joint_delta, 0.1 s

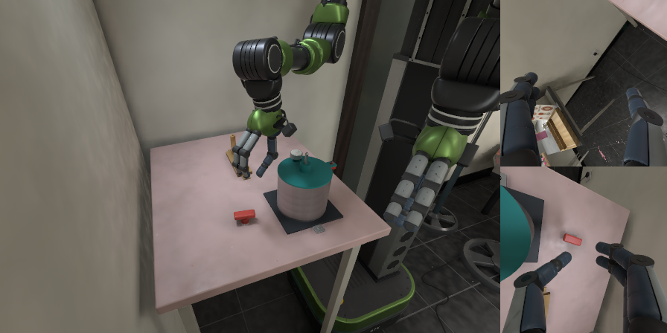R joints -36 16 84 8 -111 16, 499 99 148, 40 24 -89, 84 30 46, 35, tips 0 -27 145, 12 26 146, -12 26 147. L joints 28 -25 132 2 -105 1, 355 365 202, 59 31 -74, -64 -38 -67, 126, tips 0 75 145, 12 -74 147, -12 -74 147. Torso joints 816. Camera 648 542 486, -25 -78 -57, -94 33 -3

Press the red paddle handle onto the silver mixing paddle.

R528561401633498724501t500501500i500500500m500500500
